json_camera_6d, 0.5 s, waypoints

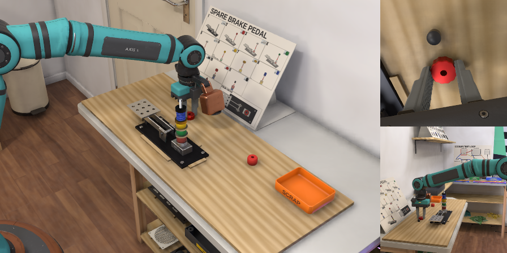R -2 -44 1565, 1 82 57, 81 -35 48, 31. Camera 887, -1 -82 -57
{"arm": {"position": [-0.002, -0.044, 1.565], "rotation": [-0.593, -0.455, 0.665, 0.805, -0.348, 0.480], "gripper": 0.031}}

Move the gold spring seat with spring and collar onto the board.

{"arm": {"position": [-0.003, -0.047, 1.564], "rotation": [-0.597, -0.452, 0.663, 0.803, -0.344, 0.487], "gripper": 0.049}}
